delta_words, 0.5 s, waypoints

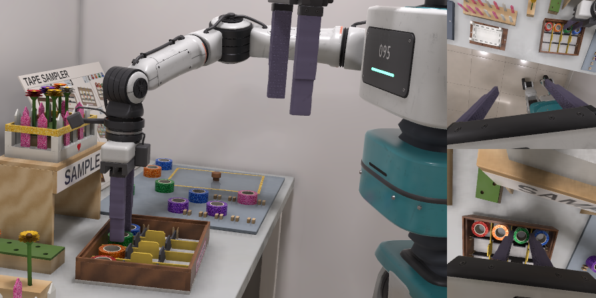R -156 416 1177, 0 100 0, 10 0 100, 42. L 91 121 897, 0 100 0, -14 0 99, 128. Camera 458, 1 21 98, 100 -6 0

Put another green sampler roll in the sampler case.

R right 1 up 22 away 2 open 15 L right 0
